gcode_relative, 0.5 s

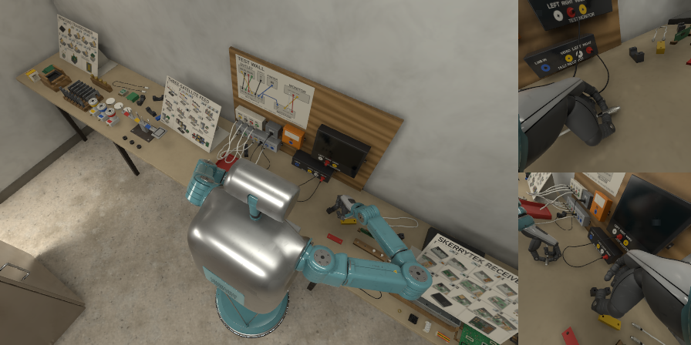R 415 -204 181, -14 23 -96, 84 54 1, 11, tips 18 29 107, 17 66 107, 6 43 74. L 378 25 1, -9 -45 -89, -98 19 0, 0, tips 18 -35 106, 20 -56 108, 7 -44 66. Base. Camera -274 -221 1418, 45 29 -84, 55 -83 1

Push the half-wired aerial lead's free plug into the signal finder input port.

T2 G91 G1 X30.0 Y33.3 Z55.5 A2.0 B6.1 C19.5 S0.3
T2 M100 (thumb) 0.3 1.6 0.7
T2 M100 (index) 0.2 -0.4 0.6
T2 M100 (middle) 0.0 -1.1 -2.7
